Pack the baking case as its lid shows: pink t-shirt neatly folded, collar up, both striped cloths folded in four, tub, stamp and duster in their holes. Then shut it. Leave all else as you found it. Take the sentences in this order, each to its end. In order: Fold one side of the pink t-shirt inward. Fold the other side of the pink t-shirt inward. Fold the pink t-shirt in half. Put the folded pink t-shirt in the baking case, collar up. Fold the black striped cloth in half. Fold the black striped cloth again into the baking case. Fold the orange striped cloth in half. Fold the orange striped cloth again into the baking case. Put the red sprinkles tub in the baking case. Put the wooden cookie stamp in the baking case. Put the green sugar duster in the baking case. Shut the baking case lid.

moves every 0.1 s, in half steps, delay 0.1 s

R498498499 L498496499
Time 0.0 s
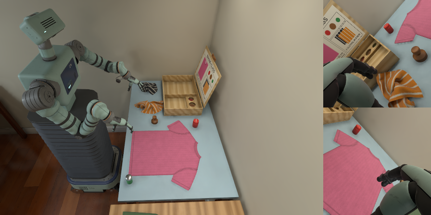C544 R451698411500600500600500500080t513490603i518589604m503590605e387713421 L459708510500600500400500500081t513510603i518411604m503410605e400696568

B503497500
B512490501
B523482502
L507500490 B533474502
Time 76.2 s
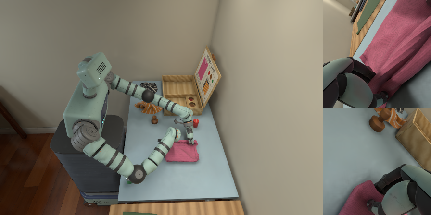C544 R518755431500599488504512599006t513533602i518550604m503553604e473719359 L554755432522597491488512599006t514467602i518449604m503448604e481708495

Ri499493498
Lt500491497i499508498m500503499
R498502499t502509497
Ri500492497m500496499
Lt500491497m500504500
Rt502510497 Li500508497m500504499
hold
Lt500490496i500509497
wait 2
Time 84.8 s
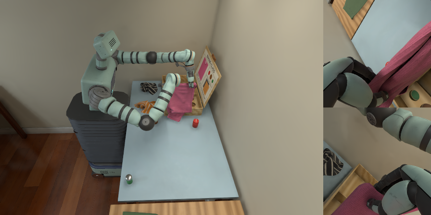C544 R518692504501597526503474596003t513534602i518548604m504551604e482693420 L554692506518595527487475596004t514467603i517450604m504450604e486666552

hold
hold
hold
hold
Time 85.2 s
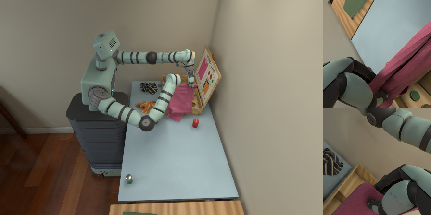C544 R518692504501597526503474596003t513534602i518548604m504551604e483693420 L554692506518595527486475596004t514467603i517450604m504450604e486667552

hold
hold
hold
R499488504 L495488506501500498500
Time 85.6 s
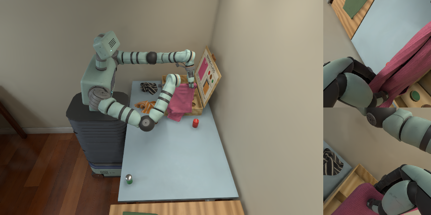C544 R518692504501596526503474596003t513534602i518548604m504551604e483693420 L554692505518594527487475596004t514467603i517450604m504450604e487667552

R500478507500502500500 L497478508501500496500
R501472508 L498472509
R501468511501502498500 L499470512501498496500
R502468514 L498470516502498494500
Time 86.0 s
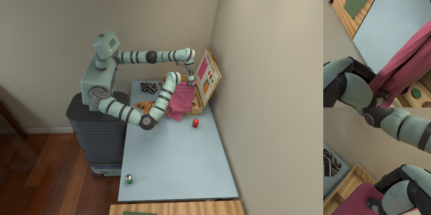C544 R519689505501596526504474596003t513534602i518548604m504551604e484690421 L555689506520594528486475596004t514467603i517450604m504450604e486664552

R502470517500502500500 L500470520502500494500
R503474522502504501500 L500474523502500494500
R503480522 L499480524502500494500
R503486525501502498500 L501488528502498494500
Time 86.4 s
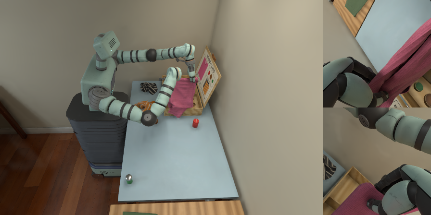C544 R520683508501596527506473596003t512534602i518548604m504551604e486686424 L556683510524593529484474595004t514467603i517450604m504450604e486662554

R502492530504504498500 L501494531502498497500
R503496535 L500496536
R502496540504504498500 L501496538503500500500
R502496544506504499500 L502496544
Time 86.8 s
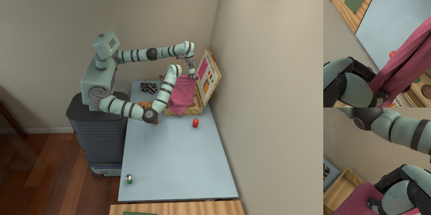C544 R521681515502596529507471595003t512534602i518548604m504551604e487685429 L557681516526591531483473595004t514467603i517450604m504450604e487663560

R502496547 L501496548503498500500
R502496550503504500500 L498496552506498499500
R501496551504504498500 L500498553
R501496551504502498500 L500498553503500500500
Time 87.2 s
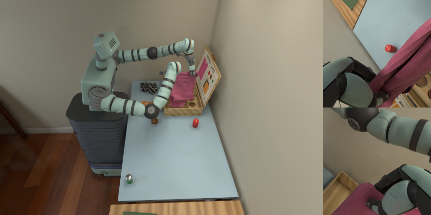C544 R522681525503595532510468594003t512534602i518548604m504551604e489685437 L558681527526590534482470594004t514467603i517450604m504450604e488664566

R501496551504502498500 L498496552
R499496550504504498500 L499496550503498500500
R499498547 L499496547
R500498540503502500500 L498496542
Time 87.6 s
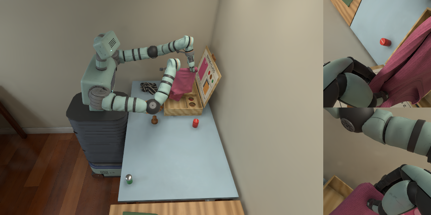C544 R523681537504594534512466593003t512534602i518548604m504551604e490684445 L559681539526590535481469593004t514467603i517450604m504450604e487666574

R499496534 L496498535503500500500
R498496519 L495498519
L496496505
R497496498
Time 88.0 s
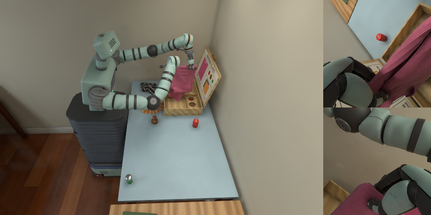C544 R524681544504594535512465593003t512534602i518548604m504551604e490683451 L559681546526589536481468593004t514467603i517450604m504450604e487666578

hold
R497496498501500498500
hold
hold
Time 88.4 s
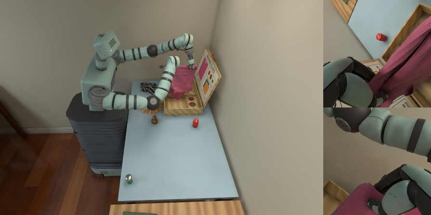C544 R524681544505593535512464593003t512534602i518548604m504551604e490684451 L559681546526589537481467593004t514467603i517450604m504450604e487666578

L495496496
hold
hold
hold
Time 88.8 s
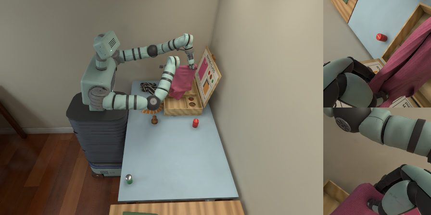C544 R524681544505593535512464593003t512534602i518548604m504551604e490684451 L559681546526589537481467593004t514467603i517450604m504450604e487666578

hold
hold
hold
hold
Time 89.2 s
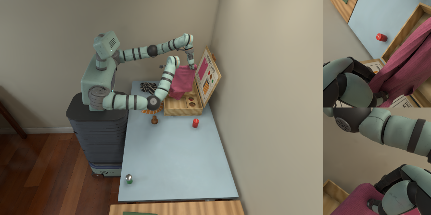C544 R524681544505593535512464593003t512534602i518548604m504551604e490684451 L559681546526589537481467593004t514467603i517450604m504450604e487666578

hold
Le503510482
Le505522471
L497498498e506522466
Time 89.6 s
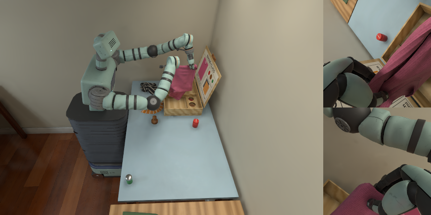C544 R524681544505593535512464593003t512534602i518548604m504551604e490684451 L559681546526589537481468593004t514467603i517450604m504450604e487667577

Le505520464
Le502520461
R497496500 Le501516463
Le501508473
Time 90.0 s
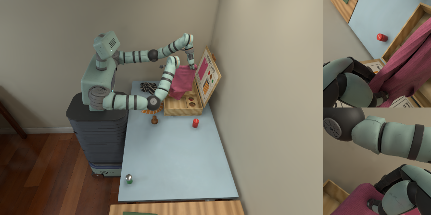C544 R524681544505593535512464593003t512534602i518548604m504551604e490684451 L559681546526590536481468593004t514467603i517451604m504450604e488672570

hold
hold
hold
hold
hold
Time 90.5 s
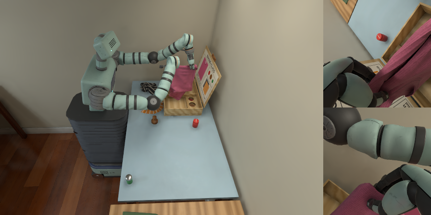C544 R524681544505593535512464593003t512534602i518548604m504551604e490684451 L559681546526589537481467593004t514467603i517451604m504450604e488674567

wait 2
B500503500
B500512500
B501522500
B501524500
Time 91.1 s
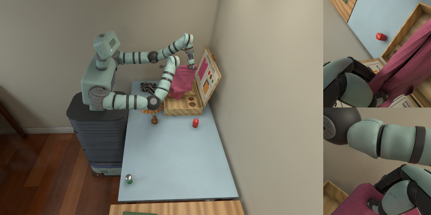C544 R524681546505593536512464592003t512534602i518548604m504551604e490684454 L559681547526589537481467592004t514467603i517451604m504450604e488674569

B500515500
hold
hold
hold
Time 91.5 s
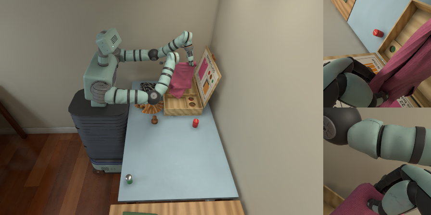C544 R524681555505594535512465593003t512534602i518548604m504551604e490684460 L559681556526590536481468593004t514467603i517451604m504450604e488674576

hold
hold
hold
hold
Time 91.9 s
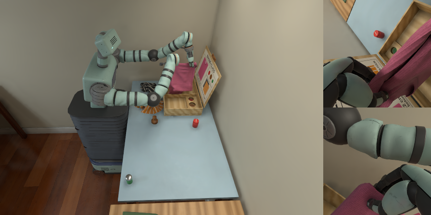C544 R524681553505593535512464593003t512534602i518548604m504551604e490684460 L559681554526589537481467593004t514467603i517451604m504450604e488674575

hold
L494496495
hold
hold
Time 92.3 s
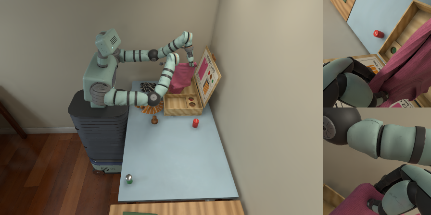C544 R524681553505593535512464593003t512534602i518548604m504551604e490684460 L559681554526589537481467593004t514467603i517451604m504450604e488674575

hold
hold
hold
hold
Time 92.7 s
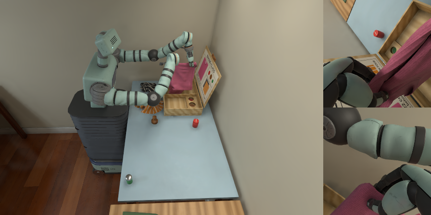C544 R524681553505593535512464593003t512534602i518548604m504551604e490684460 L559681555526589537481467593004t514467603i517451604m504450604e488674575

hold
hold
hold
hold
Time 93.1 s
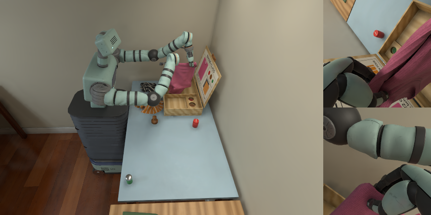C544 R524681553505593535512464593003t512534602i518548604m504551604e490684460 L559681554526589537481467593004t514467603i517451604m504450604e488674575

R498500506503500500500 L495500506
R499504514506502499500 L495504516502500501500
R497508520506502499500 L497508523
R497510523506502499500 L498510526504498501500
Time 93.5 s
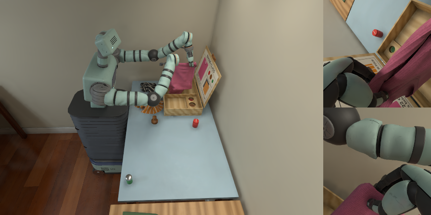C544 R524682556505592538513462592003t512534602i518548604m504551604e490685461 L559682557526589537481467592004t514467603i517451604m504450604e488674576

R499512524508502499500 L497512528
R499514527510504497500 L495512529504498501500
R500514530510504497500 L497514530503498502500
R497516530508502499500 L496516532503498502500
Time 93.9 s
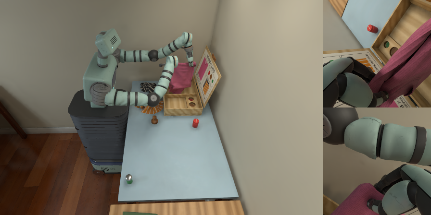C544 R524686562507590543514456589003t512534602i518548604m504551604e489689464 L560685563524588540480464591004t514467603i517451604m504450604e488677579

R497518533508502499500 L494518534504500501500
R497520533510502497500 L496518535504500501500
R496520535510500497500e493516520 L495520536504498501500
R497520533508500499500e495506516 L493520535504498501500
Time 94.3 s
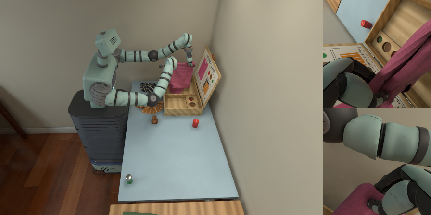C544 R524690570508587549515450586002t512534602i518548604m504551604e488694469 L560690572523588543480461590004t514467603i517451604m504450604e488680583

R496522532508500499500e495510519 L494520534504500501500
R497522530508502499500 L496520532
R497520530508500499500 L496522532503498500500
R498520529507500498500 L495520529506498499500
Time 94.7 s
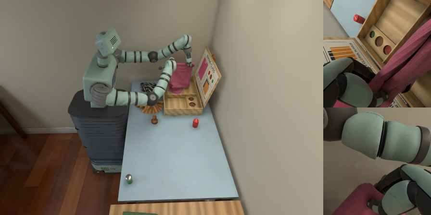C544 R524696578509584554515445582002t512534602i518548604m504551604e486696473 L560696580522587545480459589004t514467603i517451604m504450604e487684588

R497520528507500498500 L495518526
R496516525507500498500 L495516524503500500500
R497514520507502498500 L494514521503498500500
R496512515 L495510516
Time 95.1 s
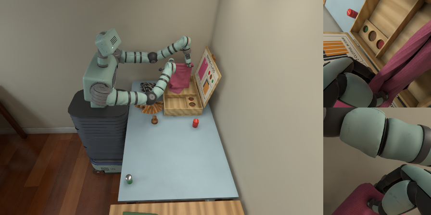C544 R524701584510581558514441580002t512534602i518548604m504551604e484699479 L560701586522585547479457588004t514467603i517451604m504450604e486688592

R495506506503500500500 L497506508
hold
hold
hold
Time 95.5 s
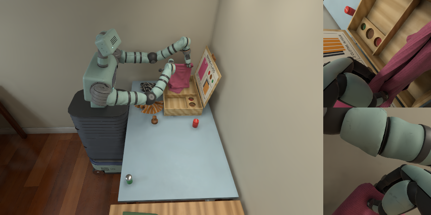C544 R524702586510580560514440578002t512534602i518548604m504551604e483701481 L560702588522585548478457587004t514467603i517451604m504450604e485689593

hold
hold
R496494495 L495494496
hold
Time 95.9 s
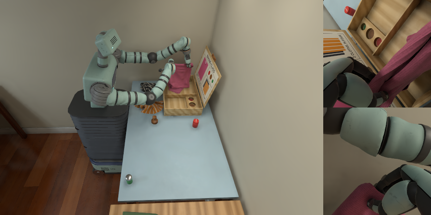C544 R524702586510580560514440578002t512534602i518548604m504551604e483701481 L560702588522585548478457587004t514467603i517451604m504450604e485689593

hold
hold
L494496498
hold
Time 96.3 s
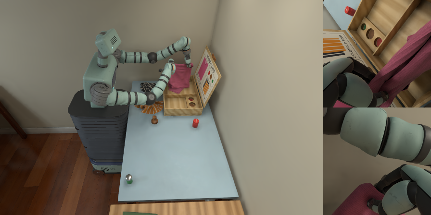C544 R524702586510580560514440578002t512534602i518548604m504551604e483701480 L560702588522585548478457587004t514467603i517451604m504450604e485689593

hold
hold
R497502500501500498500 L496502502504500501500
R497508508504500498500 L497508508506498502500
R496512512506500499500 L496512512509498502500
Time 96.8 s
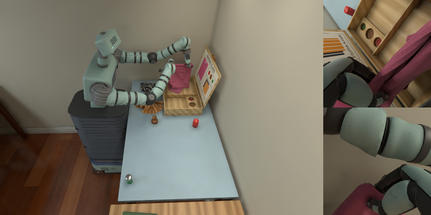C544 R524703586511579560514439578002t512534602i518548604m504551604e483701481 L560703588522585549479455587004t514467603i517451604m504450604e485689593

R496516515506500499500 L495516514509498502500
R496518515508500499500e491510516 L495518514510498503500
R496520515510500497500e493506512 L496518515513496503500
R496520515508500496500e492502514 L496520515512496501500m500503499
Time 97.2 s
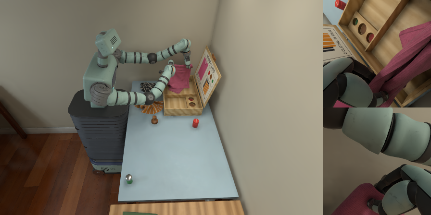C544 R524707590511576564513435575002t512534602i518548605m504551604e481704484 L560707592519582555478449583004t514467603i517451604m504450604e485691593

R496520515507500498500e491502518 L495520516510496503500
R498518516508500499500e489506521 L496518515510498503500
R496516515508500499500e487510523 L497516513510498503500
R496512512506500499500e489508521 L496514512509498502500
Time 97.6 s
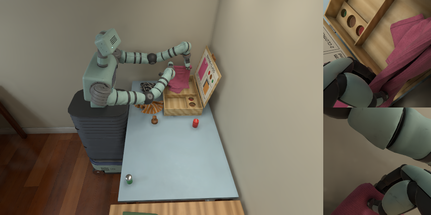C544 R524712594512572568512431571002t512535602i518548605m504551604e479705487 L560712596516577562477442578004t514467603i517451604m504450604e484692594

R496508509504500498500e489504517 L496510509507498500500
R496504502
hold
L495496496
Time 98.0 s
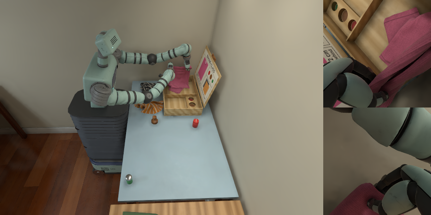C544 R524715597512570571512428569002t512535602i518548605m504551604e477706490 L560715599514574566477438575004t514467603i517451604m504450604e484693594

hold
hold
hold
hold
hold
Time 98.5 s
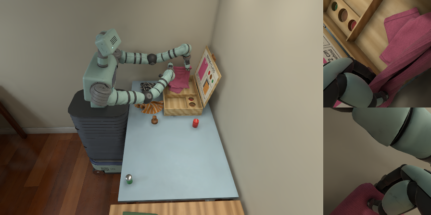C544 R524715597512570570512428569002t512535602i518548605m504551604e477706489 L560715598514574566477438575004t514467603i517451604m504450604e484693594

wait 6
R496486502 L494486501503500500500
R496476505 L496478505504498501500
R495472506499500502500e507472508 L497476508504498501500
R495474506e510468507 L497474508506500499500
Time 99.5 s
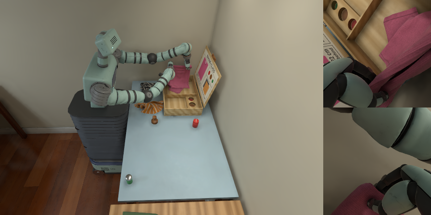C544 R524712598512570570512429569002t512535602i518548605m504551604e477705490 L560712600513573567476436573004t514467603i517451604m504450604e484692594

R497476508e504472511 L497476508507498500500
R497478508498500499500 L495480506507498500500
R495482506497500500500 L496484505507498500500
R495488504 L496488505507498500500
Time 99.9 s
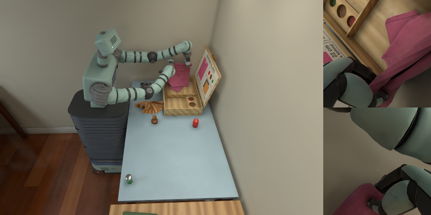C544 R525708600512571569512430570002t512535602i518548605m504551604e479698492 L560708602512570571476433570004t514467603i517451604m504450604e485688594

R496492502e502486507 L496494502507498500500
R496496499e502488504 L496500499t500489496
R497504498e498500506 L496506499504500501500
R495512496 L496512499
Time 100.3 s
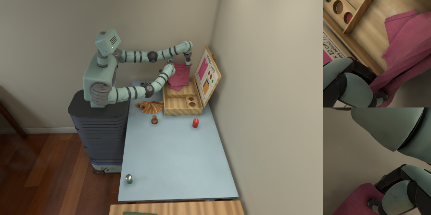C544 R525708601512571569512430570002t512535602i518548605m504551604e479696493 L560708603511567574475430567004t514467603i517451604m504450604e485687593

R495516496 L494516498503498500500m500503499
R495518496 L494518498
R495520496e494504508 L494518498503500500500
R495516496e495500506 L496516499
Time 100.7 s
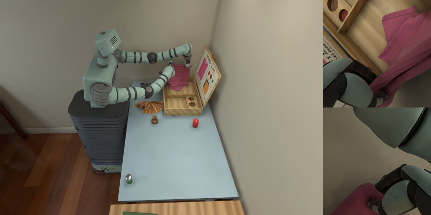C544 R524713601511571569512430570002t512535602i518548605m504551604e478698494 L560713603510565575475428565004t514467603i517451604m504450604e485690594

Re495502506 L495508496
R495498496499500502500 L495500496
hold
hold
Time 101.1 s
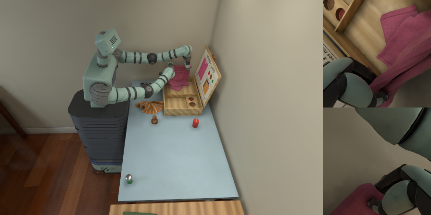C544 R525715601511572569513430571002t512535602i518548605m504551604e478698494 L560715603511565576475428565004t514467603i517451604m504450604e484692594

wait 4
R495494494
hold
hold
hold
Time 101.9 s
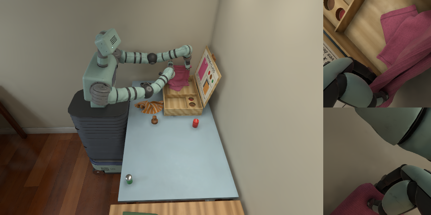C544 R524715601511572569513430571002t512535602i518548605m504551604e478698493 L560715603511565576475428565004t514467603i517451604m504450604e484691594

hold
R496496489498500499500 L494496491497500500500
R496496482496500499500 L495496481494502501500
R495498476496500499500 L494498475493502500500
R495500474496500499500 L494500475491502498500
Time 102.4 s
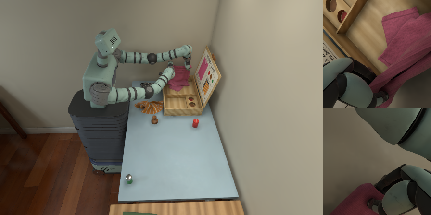C544 R524715600511573567513432572002t512535602i518548605m504551604e479697491 L560715601511566574476429567004t514467603i517451604m504450604e484692593

R496502472494498501500 L495500474490504500500
R496502472493498502500 L495502471490504500500i500508497
R496502469492498501500 L495502471490504500500
R496502466493498500500e516488469 L494504468487504500500
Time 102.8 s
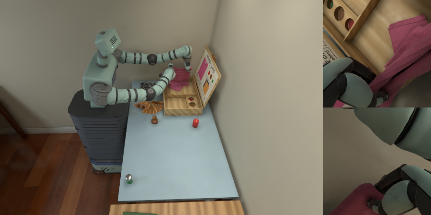C544 R524716594511576564512435575002t512535602i518548605m504551604e483697485 L560716596513571569477435572004t514467603i517451604m504450604e484693592

R496506466492498501500 L496506466487504500500
R497508465492498501500 L496506466490502500500m500504499
R498508463492498501500 L494508465490502500500
R496512462489498501500 L494512462488504499500
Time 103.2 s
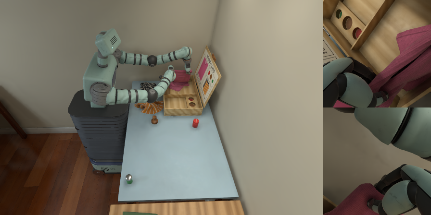C544 R524719587510580560512440579002t512534602i518548604m504551604e486694477 L560718589515577562479441578004t514467603i518451604m504450604e484695590

R496514462489496501500 L495516464488504499500
R495516464489496501500m500496499 L495518464490502500500
R497520465489498501500 L495518464490502500500i499509497
R497518465489498501500 L496518466490502500500
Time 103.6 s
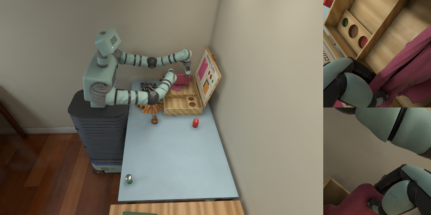C544 R524723579507584553510446584002t512534602i518548604m504551604e488692471 L560723580516582555481448583004t514467603i518451604m504450605e484698588

R496520466489496501500t502510496 L494520468491502498500
R497522468489496501500 L494522468491502498500
R498524470489498501500 L495524471490502500500
R498524473489498501500 L496524472491502498500t500489496
